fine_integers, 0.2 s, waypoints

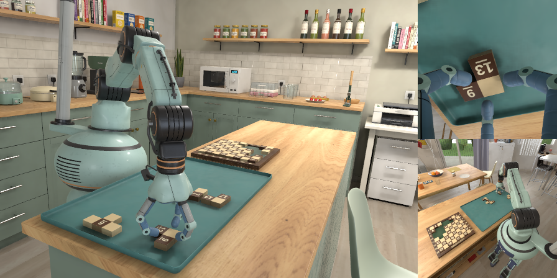R -411 -535 868, 0 -1 -100, 69 -72 0, 46, tips 0 -31 133, 27 16 132, -27 16 133. Base. Camera -940 -890 1245, 87 44 -24, 46 -89 5
-41103,-53524,86835,29100,11686,-114,4639,0,-3134,13257,2677,1587,13241,-2693,1560,13280,0,0,0

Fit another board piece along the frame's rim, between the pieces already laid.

-41104,-53526,86536,29090,11683,-139,4684,0,-3148,13259,2682,1599,13233,-2677,1543,13270,-4,2,0
